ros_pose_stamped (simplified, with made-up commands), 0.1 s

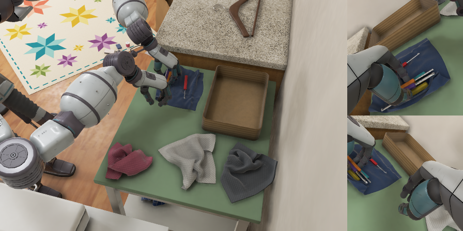R 718 16 106, 1 0 -100, 93 37 1, 13, tips 22 41 153, 30 75 154, 6 75 154. L 711 217 34, 0 -1 -100, -100 -2 0, 17, tips 21 -38 154, 30 -76 155, 6 -76 155. Camera 1004 -855 1079, -16 63 -76, 97 23 -1
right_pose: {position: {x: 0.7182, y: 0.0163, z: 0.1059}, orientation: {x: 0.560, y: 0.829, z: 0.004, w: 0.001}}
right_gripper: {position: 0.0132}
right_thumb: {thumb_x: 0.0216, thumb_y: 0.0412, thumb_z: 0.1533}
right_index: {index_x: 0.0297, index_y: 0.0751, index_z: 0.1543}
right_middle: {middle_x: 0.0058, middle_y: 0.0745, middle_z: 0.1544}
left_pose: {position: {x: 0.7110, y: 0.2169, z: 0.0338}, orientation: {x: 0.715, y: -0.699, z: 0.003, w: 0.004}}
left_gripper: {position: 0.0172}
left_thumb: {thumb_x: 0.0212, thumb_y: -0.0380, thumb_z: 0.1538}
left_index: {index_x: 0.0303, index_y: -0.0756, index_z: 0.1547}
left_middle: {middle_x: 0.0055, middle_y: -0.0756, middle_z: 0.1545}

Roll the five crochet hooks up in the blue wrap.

right_pose: {position: {x: 0.7182, y: 0.0166, z: 0.1055}, orientation: {x: 0.560, y: 0.829, z: 0.003, w: 0.001}}
right_gripper: {position: 0.0130}
right_thumb: {thumb_x: 0.0217, thumb_y: 0.0415, thumb_z: 0.1532}
right_index: {index_x: 0.0294, index_y: 0.0755, index_z: 0.1542}
right_middle: {middle_x: 0.0059, middle_y: 0.0738, middle_z: 0.1543}
left_pose: {position: {x: 0.7110, y: 0.2170, z: 0.0327}, orientation: {x: 0.715, y: -0.699, z: 0.003, w: 0.004}}
left_gripper: {position: 0.0027}
left_thumb: {thumb_x: 0.0212, thumb_y: -0.0395, thumb_z: 0.1533}
left_index: {index_x: 0.0302, index_y: -0.0746, index_z: 0.1542}
left_middle: {middle_x: 0.0055, middle_y: -0.0751, middle_z: 0.1540}
